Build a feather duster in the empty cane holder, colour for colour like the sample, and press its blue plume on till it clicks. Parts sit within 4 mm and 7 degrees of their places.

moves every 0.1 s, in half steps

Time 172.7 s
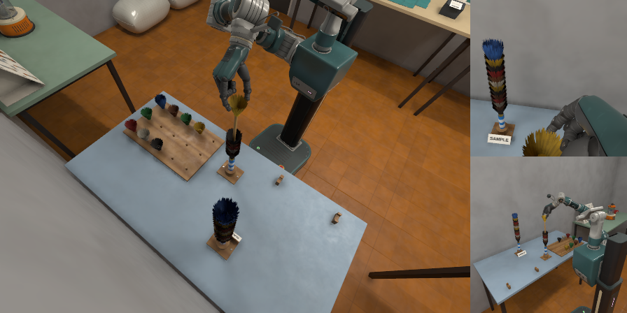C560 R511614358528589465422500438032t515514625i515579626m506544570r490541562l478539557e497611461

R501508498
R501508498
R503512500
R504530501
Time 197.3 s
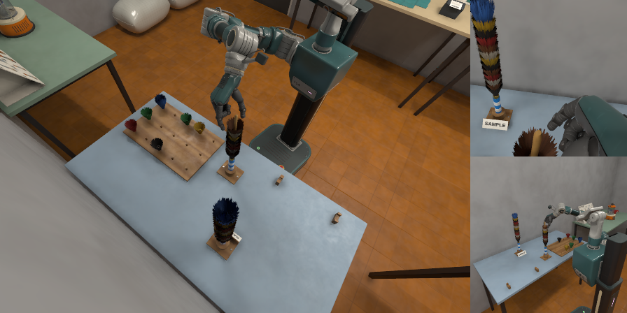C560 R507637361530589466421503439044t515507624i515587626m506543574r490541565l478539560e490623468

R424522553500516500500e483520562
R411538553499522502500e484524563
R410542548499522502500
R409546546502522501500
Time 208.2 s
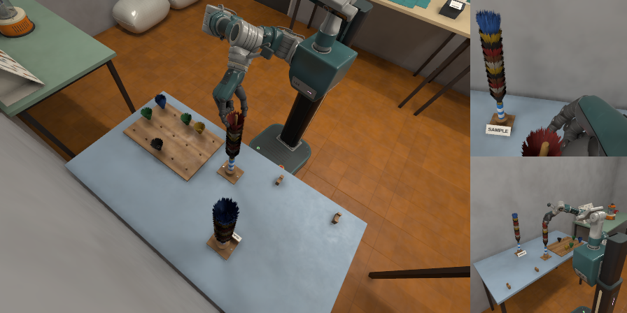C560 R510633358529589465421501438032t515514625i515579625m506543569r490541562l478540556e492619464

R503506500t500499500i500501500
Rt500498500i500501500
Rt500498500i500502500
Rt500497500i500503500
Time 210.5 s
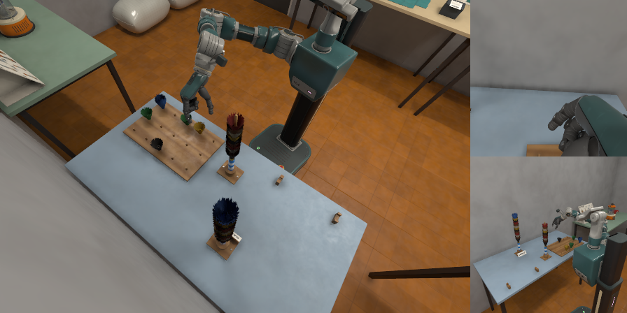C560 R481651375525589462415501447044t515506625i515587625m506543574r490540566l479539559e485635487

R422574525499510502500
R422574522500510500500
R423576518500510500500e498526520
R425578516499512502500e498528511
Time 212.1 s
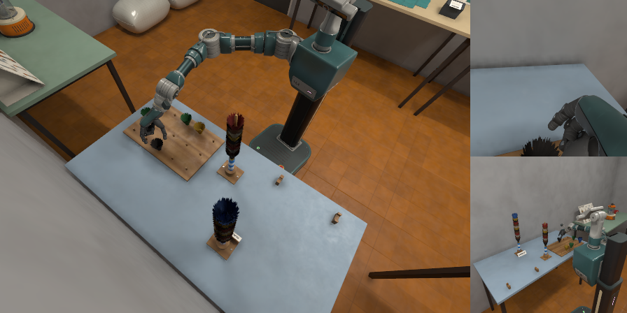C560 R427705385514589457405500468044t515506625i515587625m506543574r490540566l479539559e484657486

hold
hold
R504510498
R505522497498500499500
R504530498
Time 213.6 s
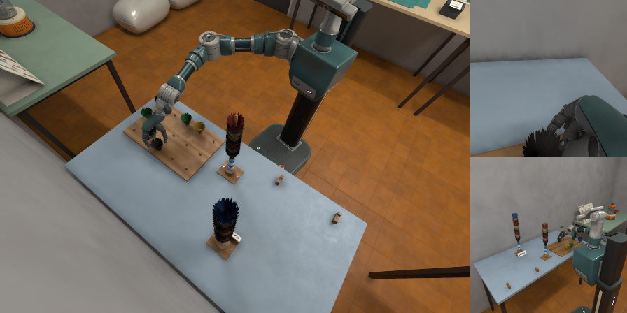C560 R427712384515589457405500469038t515510625i515582625m506543574r490540565l479539559e484659486

Rt500504500i500496500l500500501
Rt500505500
Rt500501500m500500499
Rt501502500i501496500m500500498r500500498l501500498
R504494501m500500497r500500497l501500497
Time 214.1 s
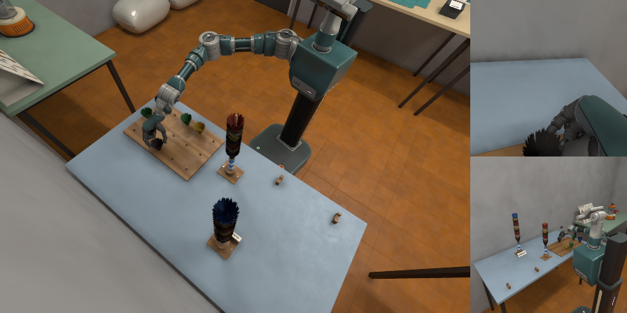C560 R427712384515589457405500469034t515513624i515579625m506543574r490540566l478539560e484659486

R504476501t500504500i500495500m500500497
R507454501m500500497r500501498l500501498
R529432494502496501500r499501498
R555420489502492501500
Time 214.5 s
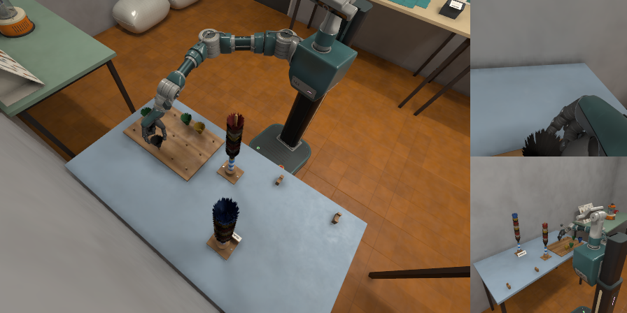C560 R428705384514589457405500468033t515512624i515577626m506543570r491541563l479540557e484656487

R569412486500490500500
R571410485500490500500
R571410485500490500500e500462503
R571410485500490500500e502460504
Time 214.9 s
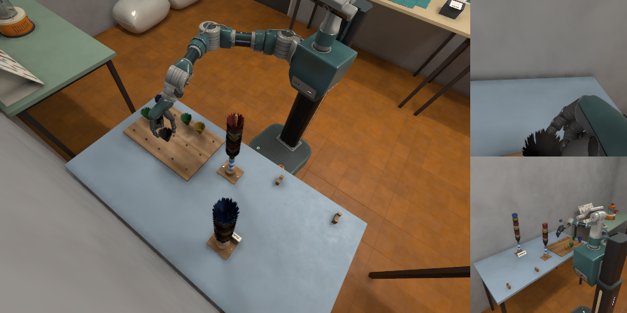C560 R444685381517589458408499461033t515512624i515577626m506543570r490541562l479540556e484649490

R573410487501490498500
R573410487501490498500
R573412487500490500500
R571410485500490500500
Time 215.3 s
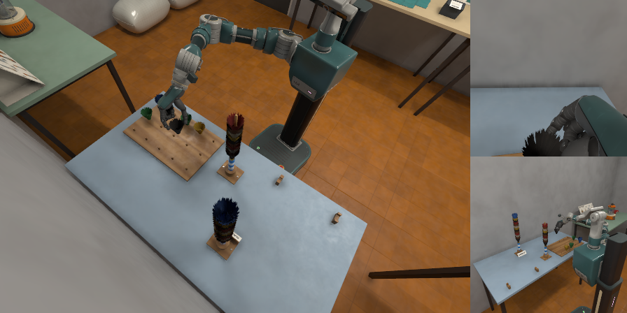C560 R458667378520589459411500455033t515512624i515577626m506543570r490541562l479540556e484641489

R571408485500490500500
R573410487500490500500
R573410487500490500500
R573410487500490500500
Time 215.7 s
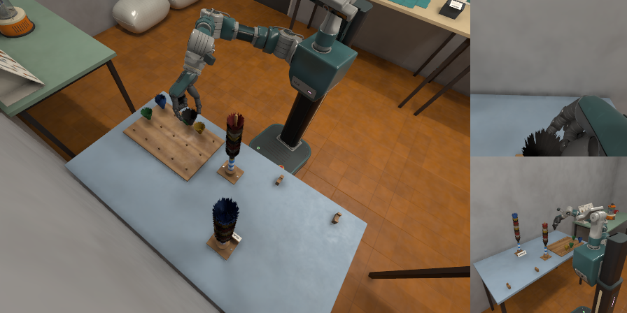C560 R473648375523589461414499449033t515512624i515577626m506543570r490541562l479540556e485633485

R573410484501490498500
R573412484501492498500e516450469
R574414482500492500500
R574414482500490500500
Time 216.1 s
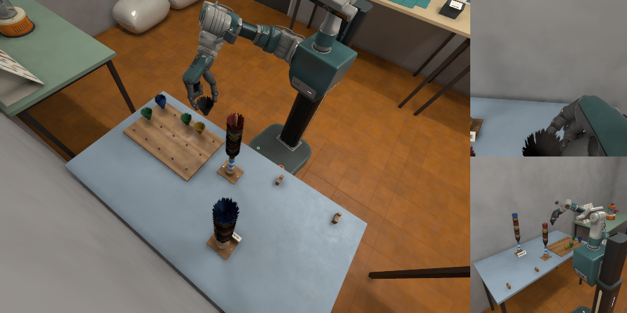C560 R488629371526589462417500444033t515512624i515577626m506543570r490541562l479540556e489623478

R572418481500490500500
R569424478500492500500
R557442478500494500500
R543462482500494500500
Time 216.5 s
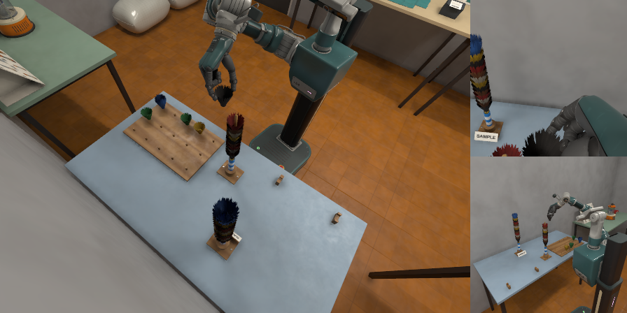C560 R501614367528589464421500439033t515512624i515577626m506543570r490541562l479540556e494613470

R523482489
hold
hold
hold
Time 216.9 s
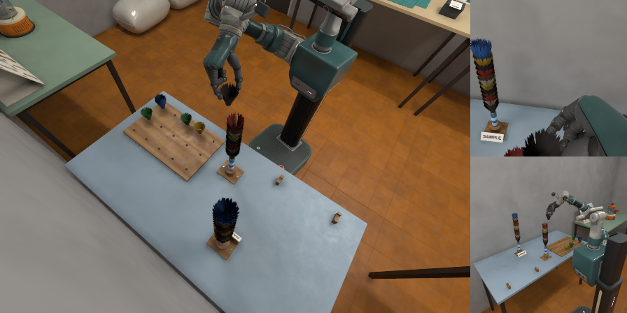C560 R504611365529589465422500438033t515512624i515577626m506543570r490541562l479540556e495612468

R520504480501500498500
R533508462503500497500
R535510457503500497500
R526508470503500497500
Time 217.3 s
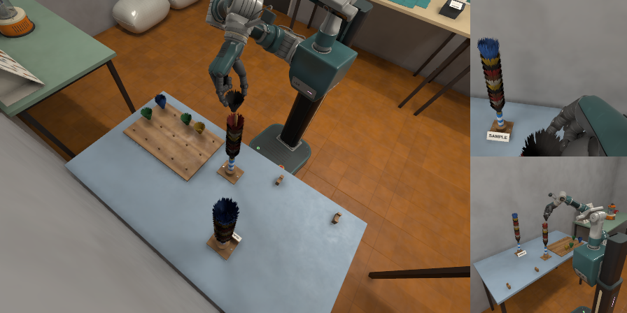C560 R509613359530589466422503438033t515512624i515577626m506543570r490541562l479540556e497611462

R515506486
R505506494
R503508497
R503508497
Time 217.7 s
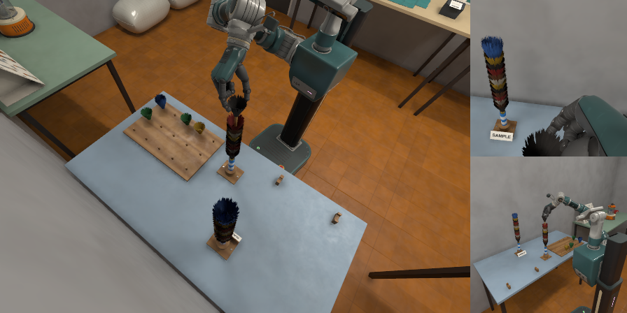C560 R510614357531589467422504438033t515512624i515577626m506543570r490541562l479540556e498611460

R503508500
R503508500
R503506500
hold
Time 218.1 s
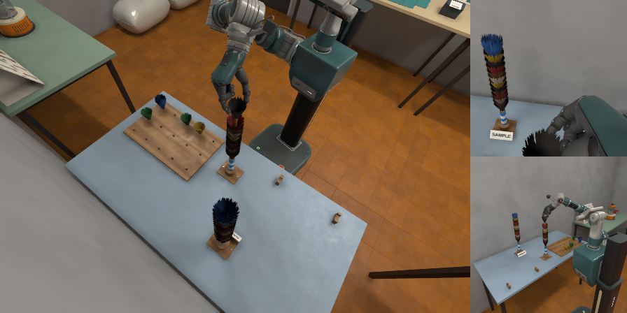C560 R510616357531589467422504438033t515512624i515577626m506543570r490541562l479540556e497612460

hold
hold
R504526501
R504550501
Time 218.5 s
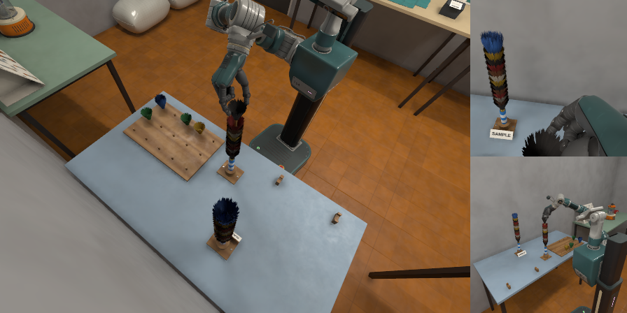C560 R510620357531589467422504438033t515512624i515577626m506543570r490541562l479540556e496613461

R502558501
R502548501t500503500i501497500m500500499
R503528500t500501500i500499500m500500499
Rt500499500i500501500m500500501
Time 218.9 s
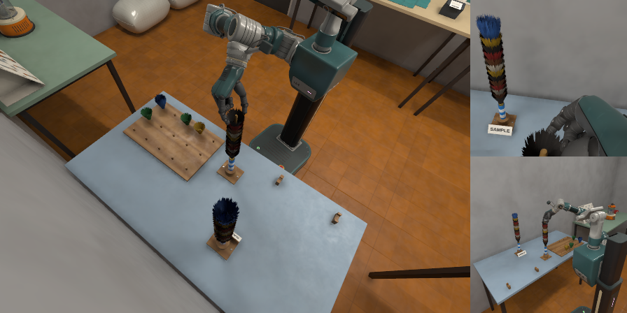C560 R510628357531589466422504438034t515512625i515578626m506543569r490541562l479540556e493618463

Rt500499500i500501500m500500501
Rt500498500i500502500
Rt500497500i500503500
Rt500494500i500507500r500500501
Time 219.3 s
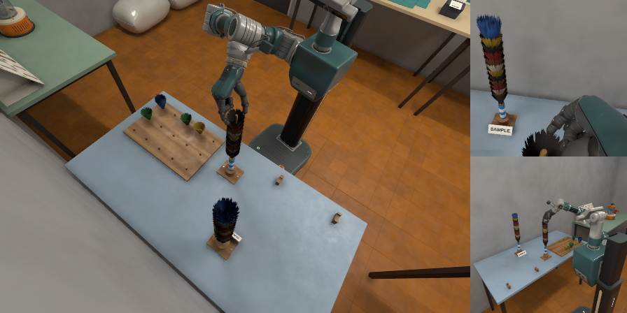C560 R510628357531589467422504438037t515510625i515580626m506543570r490541562l479540556e493618463

Rt500496500i500507500m500500502r500500502l500500502
Rt500499500m500500503l500499502
Rm500500503r500500502l500499502
Rr500500502
Ri500500499m500500501l501500501
Rr500500501
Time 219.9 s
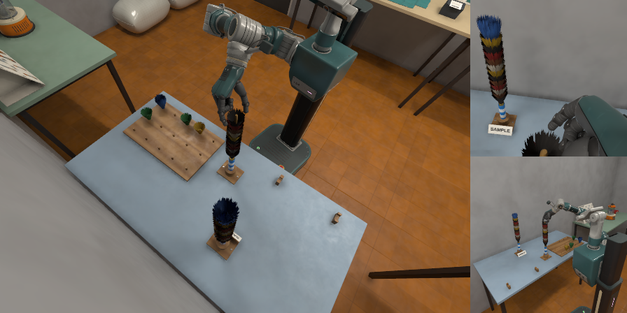C560 R510628357531589467422504438043t515507625i515587626m506543574r490540565l478539559e493618463

hold
hold
R491494516t500499500
R477492536500502500500e490500536
R464514556499506502500
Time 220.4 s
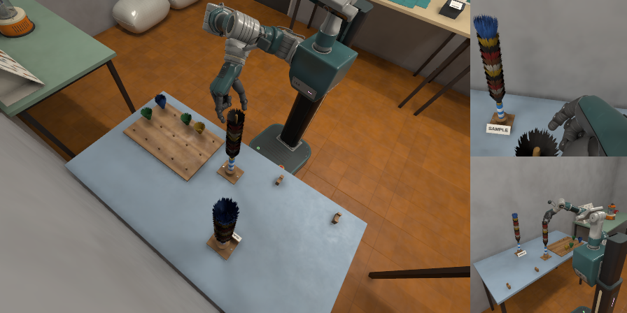C560 R508627361531589466422504438044t515507625i515587625m506543574r490540566l479539559e492618466

R460544566499508502500
R458568567500510500500
R459576565500512500500
R462584562502512501500
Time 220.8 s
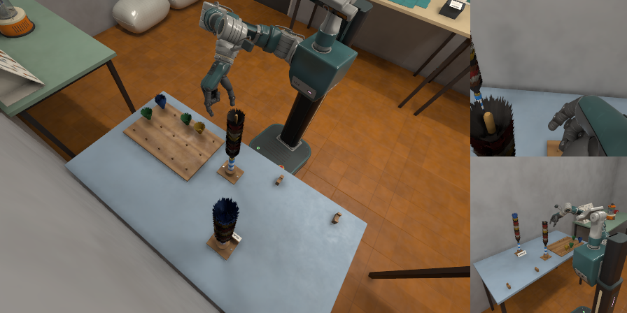C560 R498640375528589463417503444044t515506625i515587625m506543574r490540566l479539559e487626482

R463584558500510503500
R462586555500510503500
R464588553500512500500
R465590552500512500500e503542569
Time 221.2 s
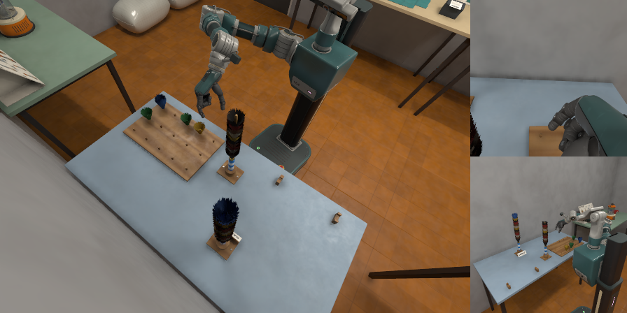C560 R490658387524589461413502451044t515506625i515587625m506543574r490540566l479539559e486636497

R466592550499510502500e507540568
R466592550500510503500e510540562
R466592550502512501500e511542560
R466594548500512500500e515536553
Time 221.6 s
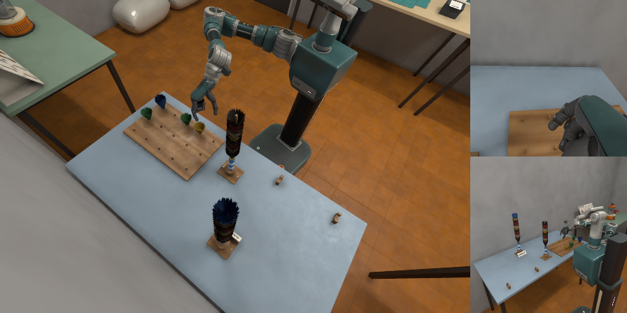C560 R482678397520589459409501458044t515506625i515587625m506543574r490540566l479539559e488645510

R468594546499512502500
R467592543500512503500
R472588542500510503500
R477574533499508502500
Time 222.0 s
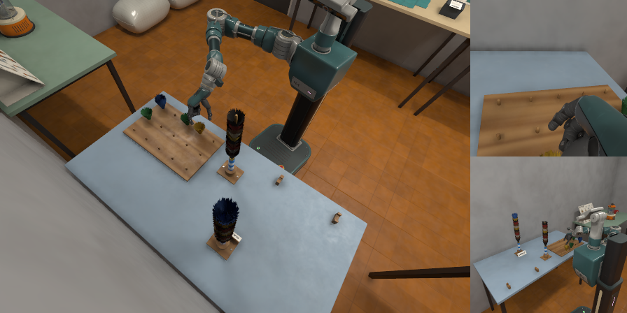C560 R475697406516589457406500465044t515506625i515587625m506543574r490540566l479539559e491651519

R485556524500506500500
R492530512500504500500
R499510504
hold
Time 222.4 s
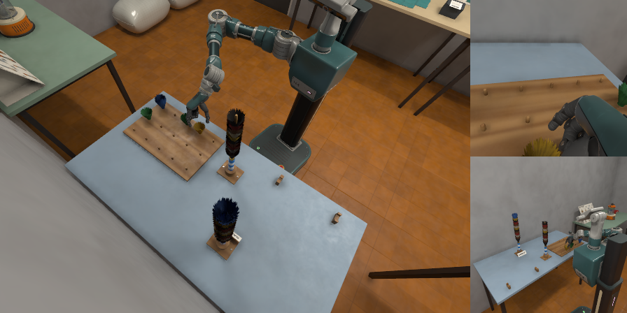C560 R472705410515589457405500468044t515506625i515587625m506543574r490540566l479539559e492654522

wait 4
R500498500
hold
hold
R503498500
R503500500
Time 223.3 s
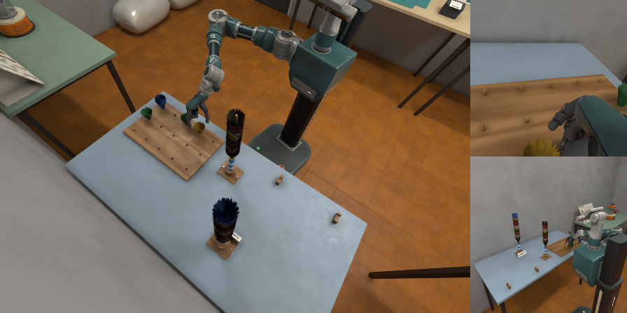C560 R472705410515589457405500468044t515506625i515587625m506543574r490540566l479539559e492654522

R506510500
R506524500
R506530500
R504528501
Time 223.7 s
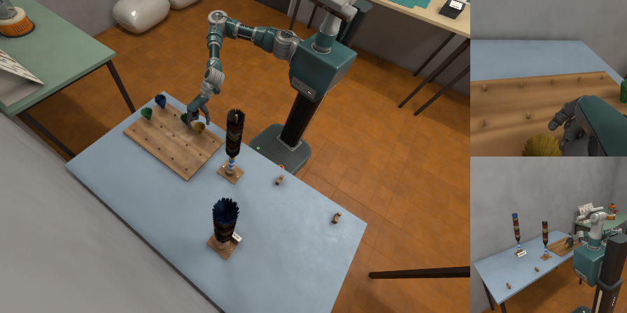C560 R473709410515589457405500468044t515506625i515587625m506543574r490540566l479539559e492655521

R503516500
R503506500
hold
Rt500501500i500496501
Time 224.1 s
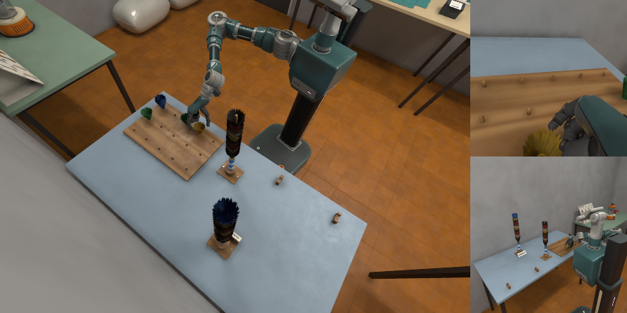C560 R473711410515589457405500468044t515506625i515587625m506543574r490540566l479539559e492656521

Rt500507500i500493501
Rt500510500
Ri500496500
Rt500502500i500496500
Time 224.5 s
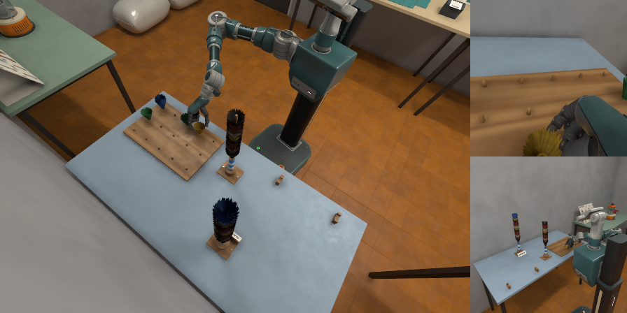C560 R473711410515589457405500468033t515514625i515580626m506543574r490540566l479539559e492656521

Rt501499500i501497500
R503494500t501500499i501496499m500500498r500500498l500500499
R503476500t500504499i500496499m500500497r500500497l500500498
R504452498t500505500m500500497r500500497l500500498
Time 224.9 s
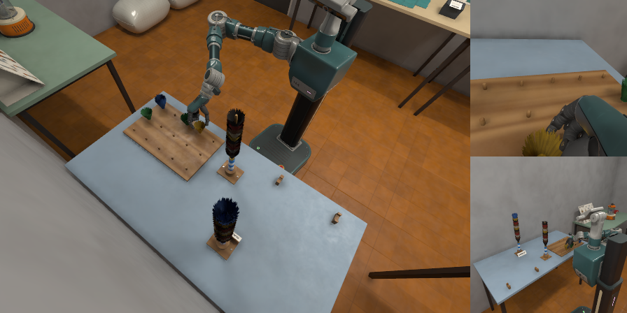C560 R473710410514589457405500468033t515513624i515578625m506543572r490540564l479539558e492655521

R509426489502496501500i500497500m500500498l500501498
R516406479502492501500m500500498r500501498e494470489
R522394472500490500500
R525392469500490500500
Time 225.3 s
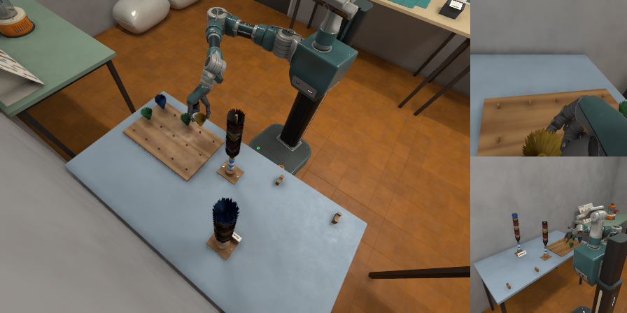C560 R476689405516589458407500463032t515514625i515579625m506543569r490541562l478540556e491650519

R525394469500490500500
R525392466500490500500
R526392464500490500500e490456460
R527392463500490500500
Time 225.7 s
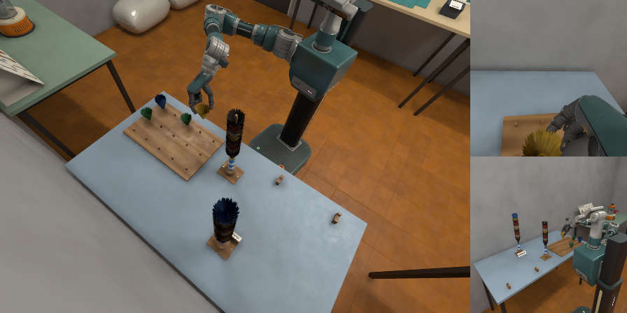C560 R481666398519589459410500457032t515514625i515579625m506543569r490541562l478540556e488642511

R530392463500490500500
R531394461500488500500
R531396458500488500500
R533398457500490500500
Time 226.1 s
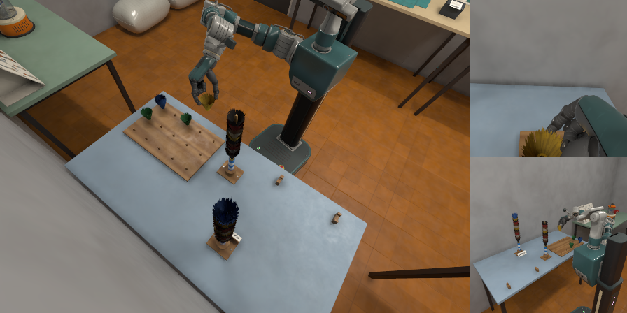C560 R487644390523589461414500449032t515514625i515579625m506543569r490541562l478540556e487633500

R535400454500490500500
R539402452499490502500e510446437
R541406448499490502500e516444434
R543408445500490500500e521446431
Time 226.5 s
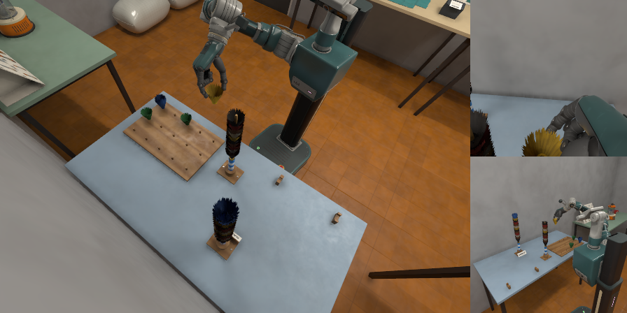C560 R494624379526589463418500443032t515514625i515579625m506543569r490541562l478540556e489621486

R547418440500490500500
R548430439500492500500
R543452448499494502500
R533472460499496502500
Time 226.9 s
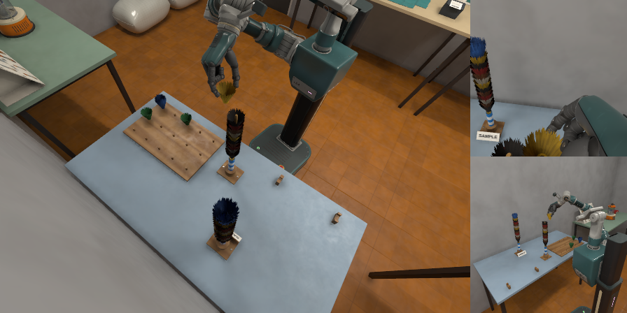C560 R503611367527589464421500439032t515514625i515579625m506543569r490541562l478540556e494612471

R518490479
hold
hold
hold
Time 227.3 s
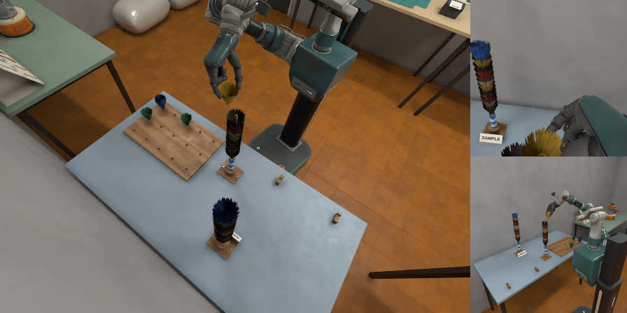C560 R504611366528589464421500438032t515514625i515579625m506543569r490541562l478540556e495611468

R504498498500498500500
hold
R514502491
R528510474501500498500
